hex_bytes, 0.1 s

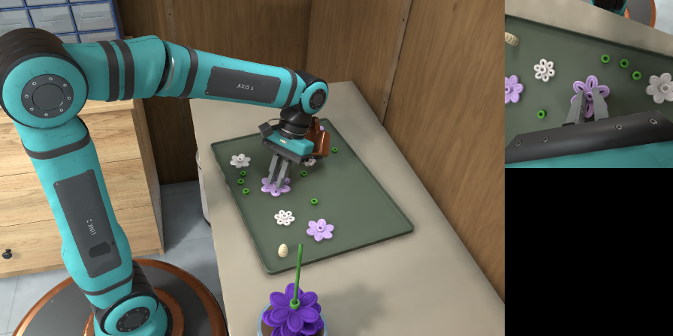R 53 757 783, -27 91 -33, -76 1 65, 15. Camera 785, 0 67 74, 100 1 0

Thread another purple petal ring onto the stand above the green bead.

8307FC77E800800800DFF
